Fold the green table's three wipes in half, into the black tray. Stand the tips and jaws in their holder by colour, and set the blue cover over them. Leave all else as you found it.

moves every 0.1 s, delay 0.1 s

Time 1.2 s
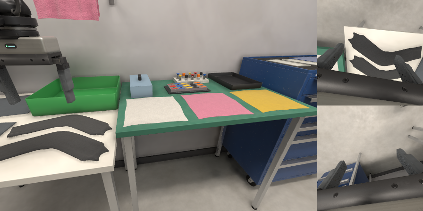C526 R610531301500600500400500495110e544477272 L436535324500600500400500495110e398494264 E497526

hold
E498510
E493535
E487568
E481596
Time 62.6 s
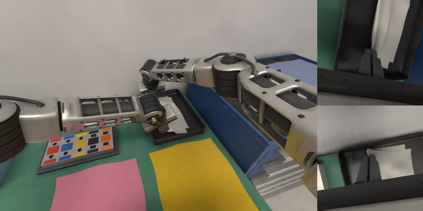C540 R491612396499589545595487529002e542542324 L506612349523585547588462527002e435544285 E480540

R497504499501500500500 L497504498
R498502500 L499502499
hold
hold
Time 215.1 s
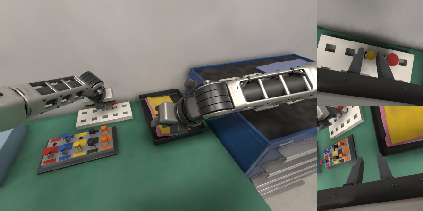C540 R499588329450576541587542526029e598533309 L437608378484584552596500529028e426541283 E480540

hold
hold
L501500500500500500472
hold
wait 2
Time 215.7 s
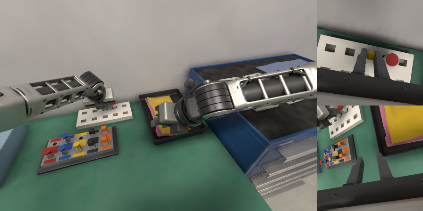C540 R499588329450576541587542526029e598533309 L438608378484584552596500529017e426541283 E480540

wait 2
L500496500
L500491500
L499484499
L499481496
L496482487e480479494
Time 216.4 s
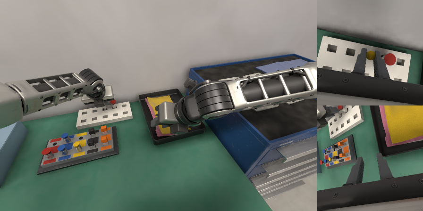C540 R499588329450576541587542526029e598533309 L437604377484584552596500529017e423537283 E480540

L494488476e472475488
L492494470e470479486
L492498468
L492499468
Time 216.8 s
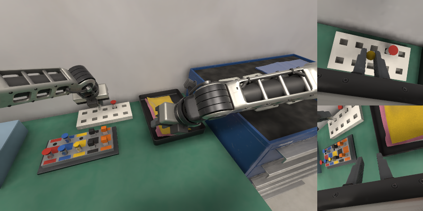C540 R499588329450576541587542526029e598533309 L435599369484584552596500529017e414529279 E480540

L492501467
L492501466
L492500467
L491501467
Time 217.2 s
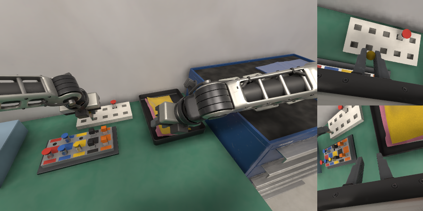C540 R499588329450576541587542526029e598533309 L432599352484584552596500529017e400523269 E480540

L492501468
L494504472
L494507477e489498488
L495507484
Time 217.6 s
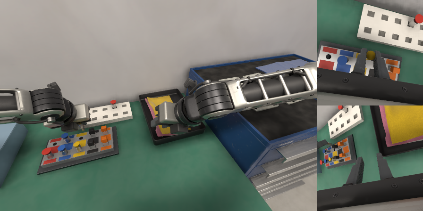C540 R499588329450576541587542526029e598533309 L428600339484584552596500529017e393522262 E480540

L498504491
L500502495
hold
L499500500
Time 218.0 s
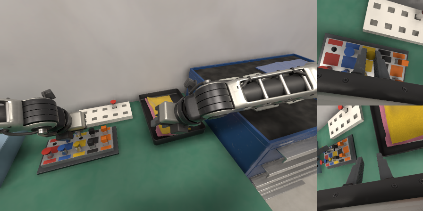C540 R499587329450576541587542526029e598533309 L428601335484584552596500529017e392522261 E480540

hold
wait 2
L500501500
L500502500
L500503500
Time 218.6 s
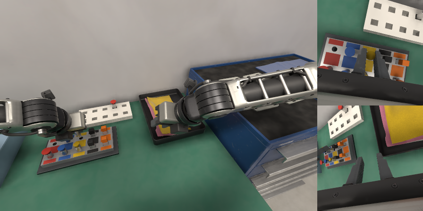C540 R499587329450576541587542526029e598533309 L427602335484584552596500529017e392522261 E480540

L501503500
L501504500
L500504500
L500504500
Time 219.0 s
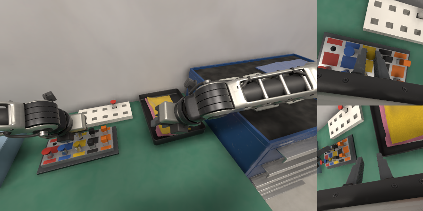C540 R499587329450576541587542526029e598533309 L427603335484584552596500529017e392523261 E480540

L500504500
hold
hold
hold
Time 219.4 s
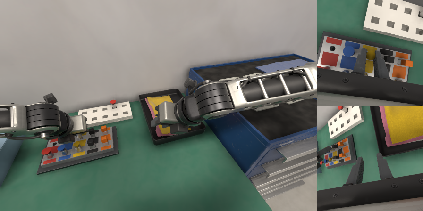C540 R499587329450576541587542526029e598533309 L427605335484584552596500529017e392524262 E480540

L500501500
L500504500
L500505500
L500505500
L500505500
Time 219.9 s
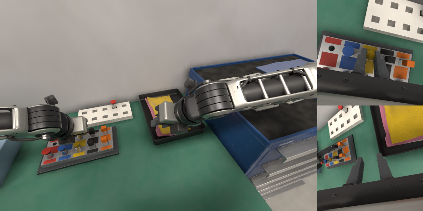C540 R499587329450576541587542526029e598533309 L427607336484584552596500529017e392525262 E480540

L500504500
L500502500
hold
hold
L500500500500500500505
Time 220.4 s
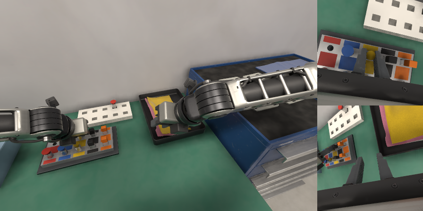C540 R499587329450576541587542526029e598533309 L427608336484584552596500529017e392526262 E480540

hold
L500500500500500500511
L500499500
L500498500
L500494500
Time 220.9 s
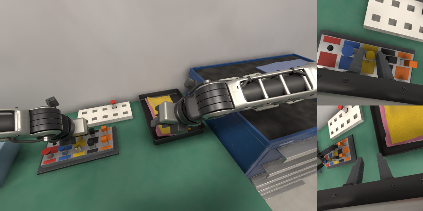C540 R499587329450576541587542526029e598533309 L427608336484584552596500529028e392526262 E480540

L500489500
L501483500e499488497
L501478502500500500504e501485498
L505480512e507489505
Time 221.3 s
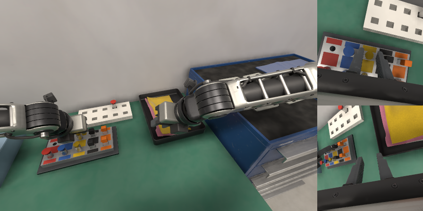C540 R499588329450576541587542526029e598533309 L428603336484584552596500529028e392523261 E480540

L510485523500500500504e515494514
L515491533
L518495538
L518498538
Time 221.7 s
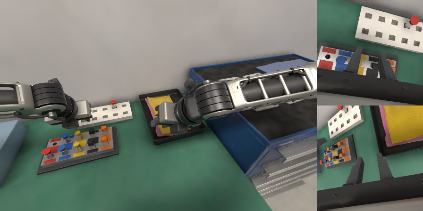C540 R499588329450576541587542526029e598533309 L432596347484584552596500529035e400521269 E480540

L517500536
L516501535
L516502535
L516503535
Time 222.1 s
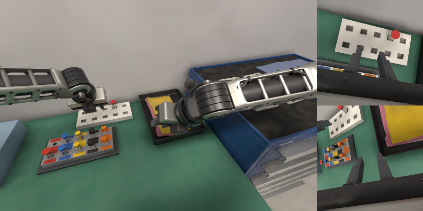C540 R499587329451576541587542526029e598533309 L440596363484584552596500529035e413526278 E480540

L515503534
L513505531
L511507526
L508507518
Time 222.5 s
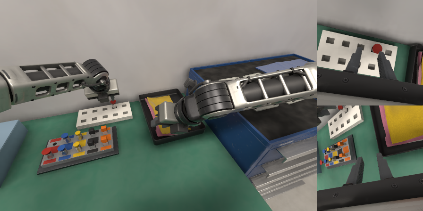C540 R499588329451576541587542526029e598533309 L446598377484584551596500529035e429535285 E480540

L505505511
hold
hold
hold
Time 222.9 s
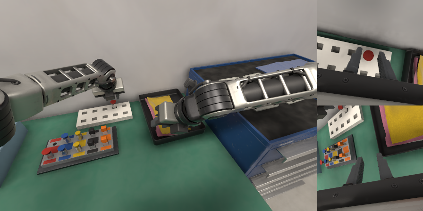C540 R499588329450576541587542526029e598533309 L448600381484584552596500529035e434537286 E480540

L500503501
L500507501
L500512500
L499513500
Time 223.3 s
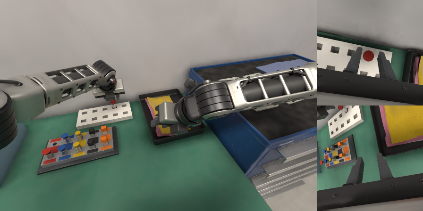C540 R499588329450576541587542526029e598533309 L448601381484584552596500529035e435538286 E480540

L499512500
L500509500
L500504500
hold
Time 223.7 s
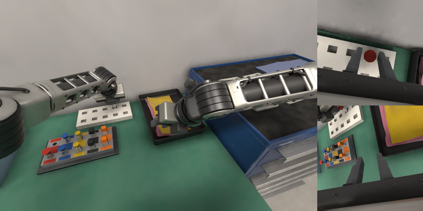C540 R499588329450576541587542526029e598533309 L448606381484584552596500529035e436542286 E480540

hold
L500500500500500500465
hold
hold
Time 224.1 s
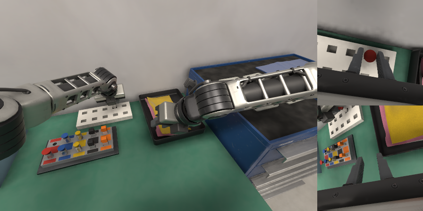C540 R499588329450576541587542526029e598533309 L448606381484584552596500529025e436542286 E480540

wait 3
L500497500
L500492500
L499484500
L500478500
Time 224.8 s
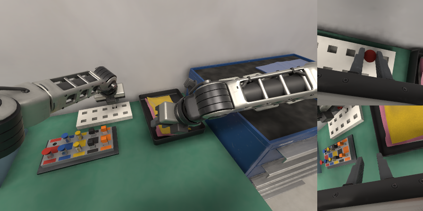C540 R499588329450576541587542526029e598533309 L448605381484584552596500529025e436541286 E480540

L499475499
L498474497
L492477490
L486482482
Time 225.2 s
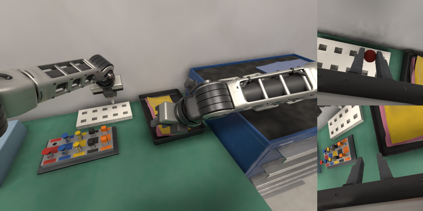C540 R499588329450576541587542526029e598533309 L447593380484584552596500529025e429532285 E480540

L482489479
L483496479e472483488
L483501478e474487488
L482501478
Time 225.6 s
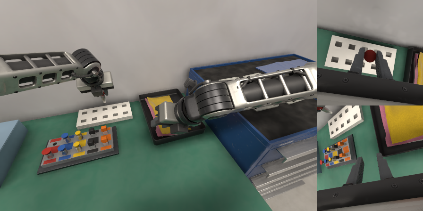C540 R499588329450576541587542526029e598533309 L440589371484584552596500529025e415524279 E480540

L481500477
L481500476
L480500475
L480500476
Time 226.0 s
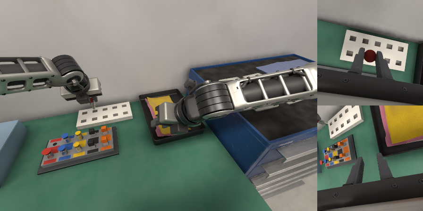C540 R499588329450576541587542526029e598533309 L431589361484584552596500529025e403521272 E480540

L480500476
L480500475
L480501475
L480501476e482495479
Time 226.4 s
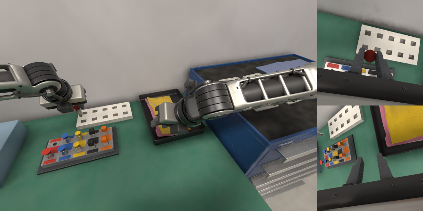C540 R499588329450576541587542526029e598533309 L424589351484584552596500529025e396520265 E480540

L481500476e483494478
L482500476
L481501477
L481503477
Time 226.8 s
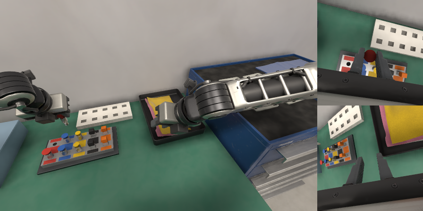C540 R499588329450576541587542526029e598533309 L414590339484584552596500529025e386518252 E480540

L481508477
L483514479
L490518487
L496518495
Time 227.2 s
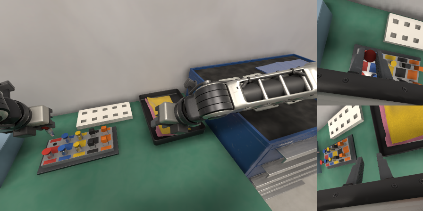C540 R499588329450576541587542526029e598533309 L407594330484584552596500529025e381521244 E480540

L499515499e501503503
L500510500
hold
L500501500
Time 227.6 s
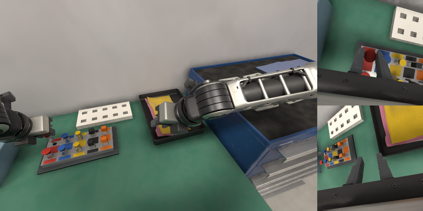C540 R499588329450576541587542526029e598533309 L406599329484584552596500529025e381522245 E480540

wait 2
L500501500
L500502500
L500503501
L500503500
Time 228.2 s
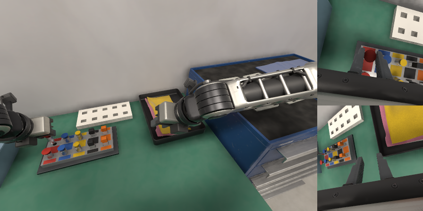C540 R499587329450576541587542526029e598533309 L406600329484584552596500529025e381523245 E480540

L500504500
L500504500
L500504500
L500503500
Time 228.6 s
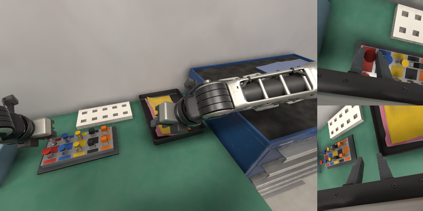C540 R499587329450576541587542526029e598533309 L406602329484584552596500529025e381524246 E480540

L500502500
hold
hold
hold
L500502500
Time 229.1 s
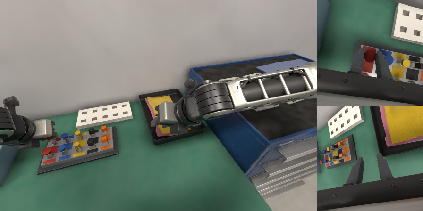C540 R499587329450576541587542526029e598533309 L406603329484584552596500529025e381524246 E480540

L500504500
L500505500
L500504500
L501504500
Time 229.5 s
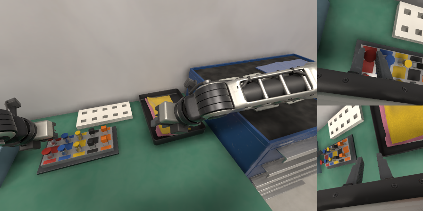C540 R499587329450576541587542526029e598533309 L406605329484584552596500529025e381525246 E480540

L501504500
L500503500
hold
hold
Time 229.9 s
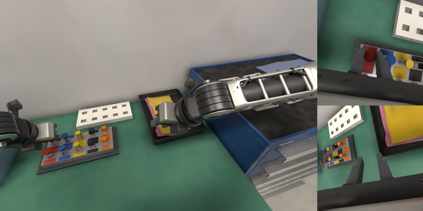C540 R499587329450576541587542526029e598533309 L406606329484584552596500529025e381526246 E480540

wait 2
L500500500500500500510
hold
L500499500
hold
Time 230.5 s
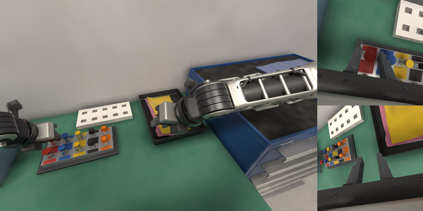C540 R499587329450576541587542526029e598533309 L406606329484584552596500529035e381526246 E480540

L500497500
L500493500
L500487500
L500480500499500500500
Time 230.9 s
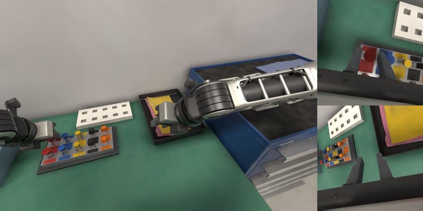C540 R499587329450576541587542526029e598533309 L406602329484584552596500529035e381525245 E480540

L493476498498500499500
L482476495496500499500e496485486
L472479492495500499503e495488483
L466484491495500498500e494493481
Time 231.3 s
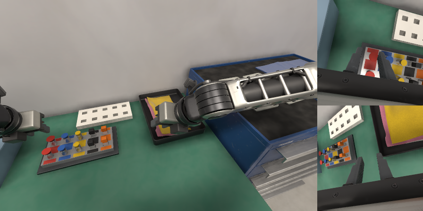C540 R499588329450576541587542526029e598533309 L401593328485586549596500529035e380521242 E480540

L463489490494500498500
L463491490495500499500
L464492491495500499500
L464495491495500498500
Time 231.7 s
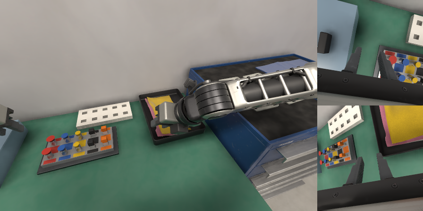C540 R499588329450576541587542526029e598533309 L385588323487590542596500529038e377519234 E480540

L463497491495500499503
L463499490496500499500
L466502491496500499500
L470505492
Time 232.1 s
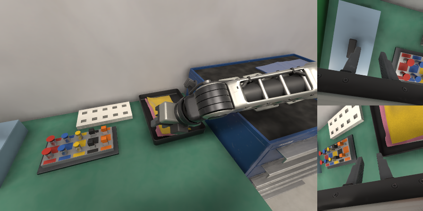C540 R499588329450576541587542526029e598533309 L367588319490593535596500529041e375521229 E480540

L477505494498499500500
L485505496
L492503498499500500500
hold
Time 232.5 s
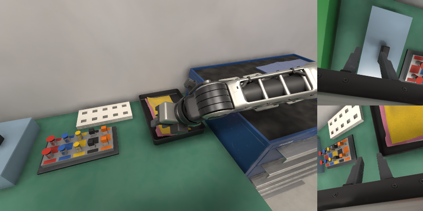C540 R499588329450576541587542526029e598533309 L360590317490594533596500529041e375523229 E480540

hold
hold
L504500502e501497502
L508500503500501500500e502494503
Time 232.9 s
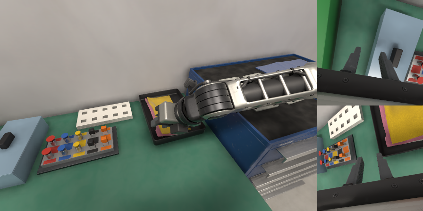C540 R499588329450576541587542526029e598533309 L361590317490594532596500529041e375523229 E480540

L515499505e502495504
L521499506500501500500
L524499508500502500500
L525500508500503500500
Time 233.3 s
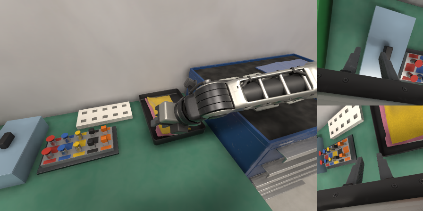C540 R499587329450576541587542526029e598533309 L369589320491594533596500527041e376521232 E480540

L524505508
L522511507
L513516504
L504519501
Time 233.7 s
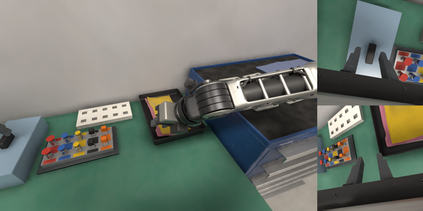C540 R499587329450576541587542526029e598533309 L377593322491594533597500526041e377521235 E480540

L500516500
L500512500
L500506500
hold
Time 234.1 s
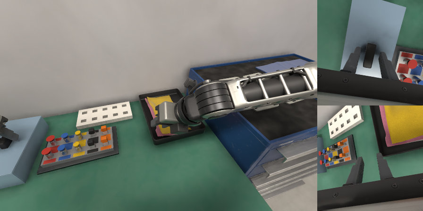C540 R499587329450576541587542526029e598533309 L378599323491594533597500525041e377523236 E480540

hold
hold
L500499500500500500481
hold
L500500500
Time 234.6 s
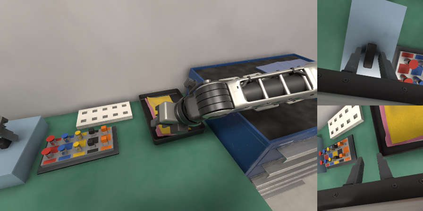C540 R499587329450576541587542526029e598533309 L378599322491594533597500526022e377523236 E480540

hold
L500500500500500500478
L500500500
hold
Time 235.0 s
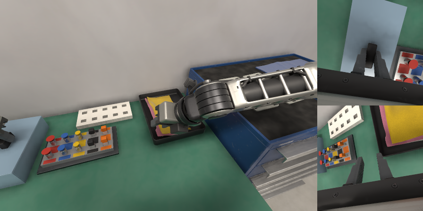C540 R499587329450576541587542526029e598533309 L377599322491594533597500526018e377523236 E480540

hold
L500496500
L500492500
L500483500
L501477500
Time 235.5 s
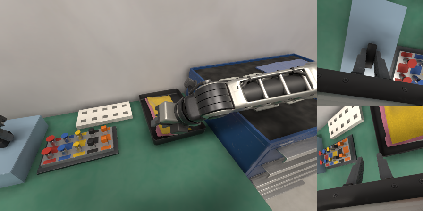C540 R499587329450576541587542526029e598533309 L378597322491594532597500526018e377523236 E480540

L501473501
L500473501e501488496
L500474500
L500476500
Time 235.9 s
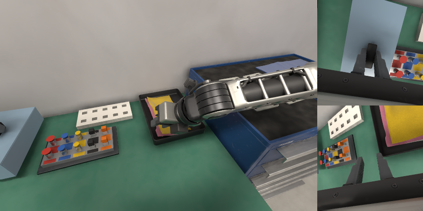C540 R499588329450576541587542526029e598533309 L378584322491594533597500526018e377518234 E480540

L501482500
L501488500
L500494500
hold
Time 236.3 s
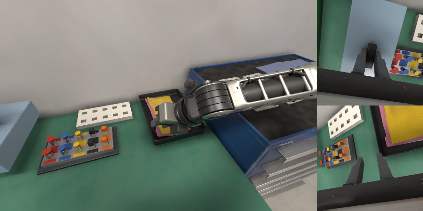C540 R499588329450576541587542526029e598533309 L378579322491594533597500526018e378516233 E480540

hold
hold
L502499500500502500500
L504499500500504500500
L507498501500506500500
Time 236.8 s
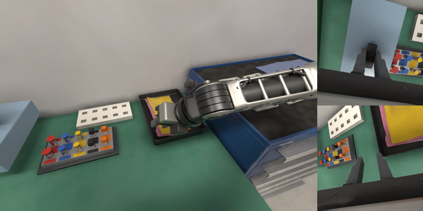C540 R499588329450576541587542526029e598533309 L378579322492594533597500523018e378516233 E480540

L510497501501509500500
L513496501500512500500
L514496501500514500500
L515497502500514500500
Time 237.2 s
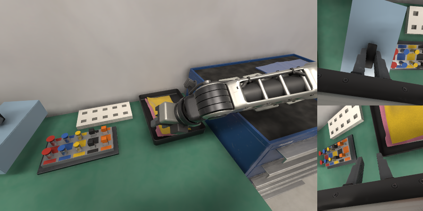C540 R499588329450576541587542526029e598533309 L383578323497594534600500508018e378517233 E480540

L515498501500514500500
L515498501500514500500
L516498502500514500500
L516499502500514500500
